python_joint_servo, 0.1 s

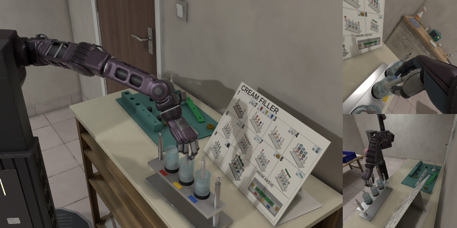R joints 72 143 -128 39 -64 43 -140, -357 -662 195, 1 0 -100, -80 -60 0, 22, tips 13 22 105, 20 56 105, 5 57 105, -8 34 54, -18 33 49. Torso joints 706. Base. Camera -1225 -563 862, 85 -5 -52, -7 -100 -1
arm.servo_j([1.251, 2.491, -2.228, 0.678, -1.125, 0.754, -2.444])
arm.gripper.move(0.022)
arm.move_thumb(0.013, 0.022, 0.105)
arm.move_index(0.020, 0.056, 0.105)
arm.move_middle(0.005, 0.057, 0.105)
arm.move_ring(-0.008, 0.034, 0.054)
arm.move_little(-0.018, 0.033, 0.049)
torso.move(0.706)
base.move(0.000, 0.000, 0.000)

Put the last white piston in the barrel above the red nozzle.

arm.servo_j([1.218, 2.498, -2.201, 0.679, -1.109, 0.779, -2.459])
arm.move_index(0.020, 0.057, 0.105)
arm.move_ring(-0.008, 0.034, 0.055)
arm.move_little(-0.017, 0.033, 0.049)
